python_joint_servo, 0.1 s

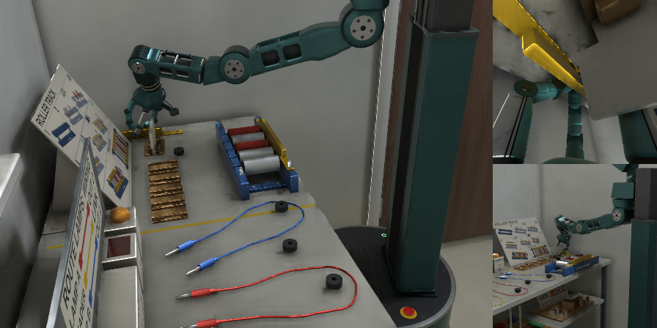R joints 2 67 35 -25 -102 -44, 736 -61 24, 47 3 -88, 63 68 37, 9, tips 0 -11 149, 16 9 152, -8 5 149. Torso joints 422. Base. Camera 277 1278 603, 8 -88 -46, -100 -7 -5
arm.servo_j([0.035, 1.169, 0.604, -0.438, -1.784, -0.777])
arm.gripper.move(0.009)
arm.move_thumb(0.000, -0.011, 0.149)
arm.move_index(0.016, 0.009, 0.152)
arm.move_middle(-0.008, 0.005, 0.149)
torso.move(0.422)
base.move(0.000, 0.000, 0.000)

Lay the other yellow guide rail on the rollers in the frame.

arm.servo_j([0.035, 1.169, 0.608, -0.438, -1.787, -0.777])
arm.gripper.move(0.001)
arm.move_thumb(0.000, -0.005, 0.146)
arm.move_index(0.000, 0.000, 0.143)
arm.move_middle(0.001, -0.001, 0.143)
